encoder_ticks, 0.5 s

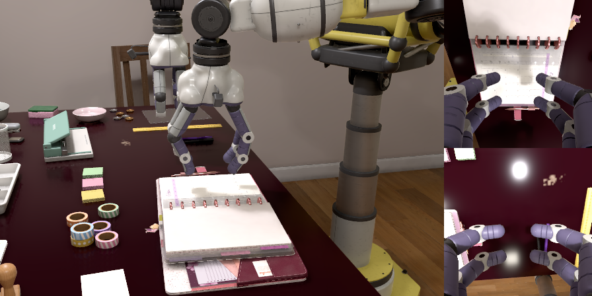R joints 109 24 -113 86 -71 77 -3, 766 -171 871, 0 0 -100, -52 -85 0, 49, tips 29 -37 210, 29 37 211, -29 37 211, -29 -37 211. L joints 100 15 -107 63 -72 81 13, 867 138 842, -2 -4 -100, 85 -53 1, 77, tips 29 51 235, 29 -52 237, -29 -50 235, -29 50 235. Torso joints 544. Camera 1571 991 1267, -62 -71 -34, -76 65 1
3285,2322,765,3021,1236,2928,2019,49,29,-37,210,29,37,211,-29,37,211,-29,-37,211,3184,2222,831,2760,1224,2968,2191,77,29,51,235,29,-52,237,-29,-50,235,-29,50,235,544

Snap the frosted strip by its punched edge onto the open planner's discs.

3285,2323,765,3022,1236,2927,2019,49,29,-37,210,29,37,211,-29,37,211,-29,-37,211,3191,2217,837,2762,1231,2981,2198,75,29,50,235,29,-51,235,-29,-50,235,-29,50,235,544
